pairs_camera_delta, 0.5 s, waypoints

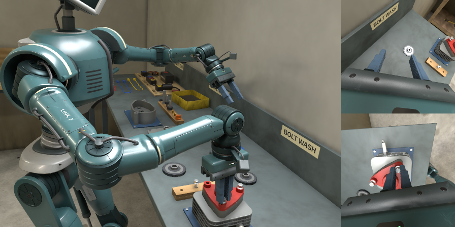R 134 211 779, 2 94 35, -87 18 -45, 12. L 238 -55 1139, 51 85 -16, -65 26 -71, 60. Base. Camera 606, 5 -93 -37

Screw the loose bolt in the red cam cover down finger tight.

R: position x=-1 y=+1 z=+0 rotation rx=+1.3 ry=+57.1 rz=+21.4 grip=-12 | L: position x=+0 y=+0 z=+0 | base forward=+0 left=+0 turn_left=+0.0
